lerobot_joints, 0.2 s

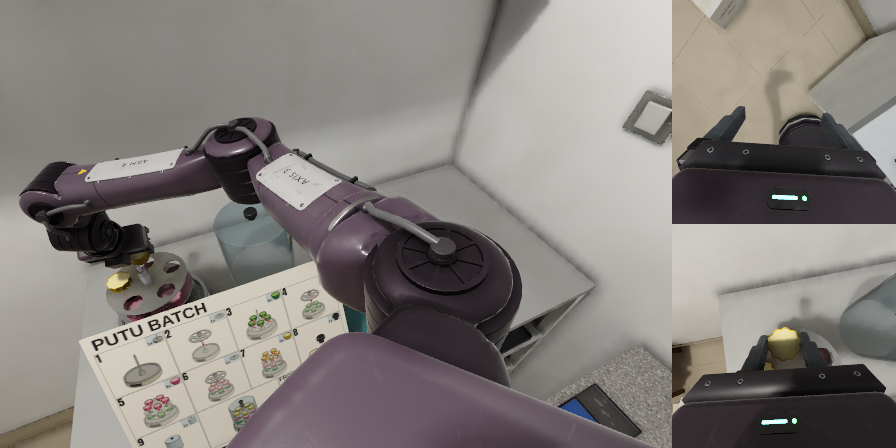R joints 84 32 -97 59 -70 -31 -16, 680 -331 193, 35 -40 -85, -74 -67 1, 45. L joints 21 1 15 77 -54 -93 39, 557 264 83, 10 0 -99, 0 -100 0, 110. Torso joints 854. Base. Head -66 45. Camera 92 -75 748, 28 -65 -70, -92 -40 1
{"right_j1.pos": 83.7, "right_j2.pos": 31.6, "right_j3.pos": -96.8, "right_j4.pos": 59.2, "right_j5.pos": -70.1, "right_j6.pos": -31.0, "right_j7.pos": -16.4, "right_grip.pos": 41, "left_j1.pos": 21.3, "left_j2.pos": 1.2, "left_j3.pos": 15.4, "left_j4.pos": 77.2, "left_j5.pos": -54.0, "left_j6.pos": -93.5, "left_j7.pos": 38.8, "left_grip.pos": 100, "t1.pos": 854.4, "forward.pos": 0.0, "left.pos": 0.0, "turn_left.pos": 0.0, "pan.pos": -66.3, "tilt.pos": 44.7}

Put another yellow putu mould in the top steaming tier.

{"right_j1.pos": 83.3, "right_j2.pos": 31.6, "right_j3.pos": -96.8, "right_j4.pos": 59.1, "right_j5.pos": -69.5, "right_j6.pos": -31.0, "right_j7.pos": -16.6, "right_grip.pos": 36, "left_j1.pos": 21.4, "left_j2.pos": 1.2, "left_j3.pos": 15.5, "left_j4.pos": 77.1, "left_j5.pos": -54.0, "left_j6.pos": -93.4, "left_j7.pos": 38.8, "left_grip.pos": 100, "t1.pos": 854.4, "forward.pos": 0.0, "left.pos": 0.1, "turn_left.pos": 0.0, "pan.pos": -66.2, "tilt.pos": 44.7}
